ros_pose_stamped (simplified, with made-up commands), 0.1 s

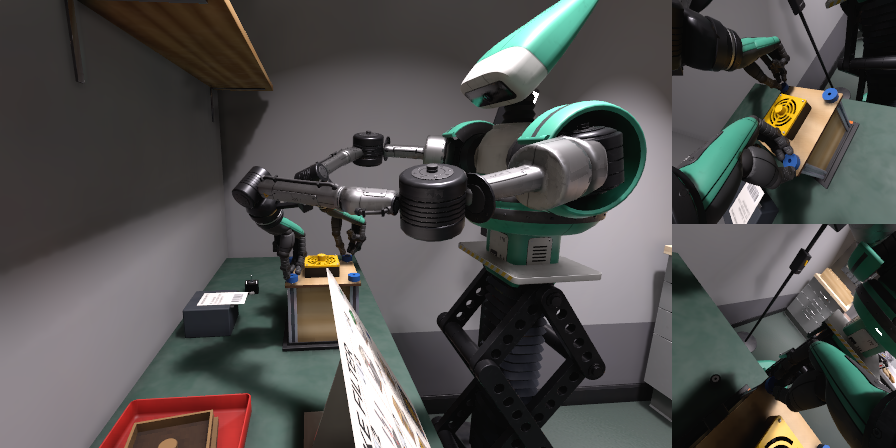R 377 -109 193, -1 -2 -100, -92 -39 1, 8, tips 16 35 125, 23 58 125, 6 59 125, -10 40 66, -21 39 60. L 516 28 187, 0 -1 -100, 49 87 -1, 14, tips 13 -29 126, 24 -58 125, 6 -58 124, -10 -40 66, -22 -39 59. Base. Camera 479 788 450, -8 -98 -21, -100 8 0
right_pose: {position: {x: 0.3767, y: -0.1093, z: 0.1925}, orientation: {x: 0.833, y: -0.554, z: 0.001, w: 0.010}}
right_gripper: {position: 0.0085}
right_thumb: {thumb_x: 0.0156, thumb_y: 0.0349, thumb_z: 0.1247}
right_index: {index_x: 0.0234, index_y: 0.0581, index_z: 0.1253}
right_middle: {middle_x: 0.0061, middle_y: 0.0587, middle_z: 0.1250}
right_ring: {ring_x: -0.0097, ring_y: 0.0404, ring_z: 0.0661}
right_little: {little_x: -0.0213, little_y: 0.0387, little_z: 0.0599}
left_pose: {position: {x: 0.5161, y: 0.0284, z: 0.1868}, orientation: {x: 0.251, y: 0.968, z: -0.003, w: 0.001}}
left_gripper: {position: 0.0138}
left_thumb: {thumb_x: 0.0135, thumb_y: -0.0293, thumb_z: 0.1259}
left_index: {index_x: 0.0237, index_y: -0.0585, index_z: 0.1251}
left_middle: {middle_x: 0.0057, middle_y: -0.0576, middle_z: 0.1239}
left_ring: {ring_x: -0.0096, ring_y: -0.0401, ring_z: 0.0662}
left_little: {little_x: -0.0215, little_y: -0.0391, little_z: 0.0594}
base: {forward: 0.0000, left: 0.0000, turn_left: 0.000}

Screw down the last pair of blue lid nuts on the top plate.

right_pose: {position: {x: 0.3789, y: -0.1093, z: 0.1872}, orientation: {x: 0.833, y: -0.554, z: 0.001, w: 0.010}}
right_thumb: {thumb_x: 0.0154, thumb_y: 0.0348, thumb_z: 0.1247}
right_index: {index_x: 0.0233, index_y: 0.0579, index_z: 0.1252}
right_middle: {middle_x: 0.0062, middle_y: 0.0582, middle_z: 0.1255}
right_ring: {ring_x: -0.0095, ring_y: 0.0401, ring_z: 0.0657}
right_little: {little_x: -0.0211, little_y: 0.0388, little_z: 0.0600}
left_pose: {position: {x: 0.5177, y: 0.0305, z: 0.1834}, orientation: {x: 0.251, y: 0.968, z: -0.001, w: -0.002}}
left_gripper: {position: 0.0088}
left_thumb: {thumb_x: 0.0154, thumb_y: -0.0362, thumb_z: 0.1239}
left_index: {index_x: 0.0236, index_y: -0.0581, index_z: 0.1258}
left_middle: {middle_x: 0.0067, middle_y: -0.0605, middle_z: 0.1268}
left_ring: {ring_x: -0.0097, ring_y: -0.0402, ring_z: 0.0667}
left_little: {little_x: -0.0214, little_y: -0.0392, little_z: 0.0594}
base: {forward: -0.0002, left: 0.0001, turn_left: 0.000}
